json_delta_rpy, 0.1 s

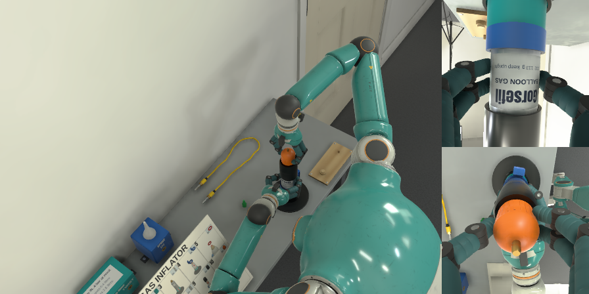R 322 -236 251, 0 -1 -100, -99 10 0, 36, tips 0 -27 145, 12 25 146, -12 27 146. L 322 -232 115, 0 -91 -41, 100 0 0, 41, tips 0 29 145, 12 -30 146, -12 -29 146. Base. Camera -88 671 1637, 36 -49 -80, -88 -47 -11

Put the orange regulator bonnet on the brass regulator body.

{"right": {"position": {"x": -0.2, "y": 0.0, "z": -0.5}, "rotation": {"roll": 0.0, "pitch": 0.0, "yaw": -11.4}, "grip": 0.17}, "left": {"grip": 0.21}}
